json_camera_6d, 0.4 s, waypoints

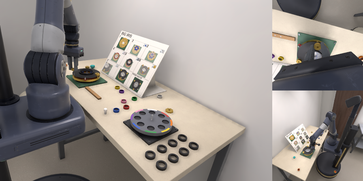R -346 -123 1078, -9 90 42, -93 -23 29, 24. Base. Camera 468, 9 -90 -43
{"arm": {"position": [-0.346, -0.123, 1.078], "rotation": [-0.355, 0.369, -0.859, -0.930, -0.229, 0.287], "gripper": 0.024}, "base": [0.000, 0.000, 0.000]}

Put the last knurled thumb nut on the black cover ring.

{"arm": {"position": [-0.344, -0.112, 1.086], "rotation": [-0.356, 0.370, -0.858, -0.930, -0.229, 0.287], "gripper": 0.000}, "base": [0.000, 0.000, 0.000]}
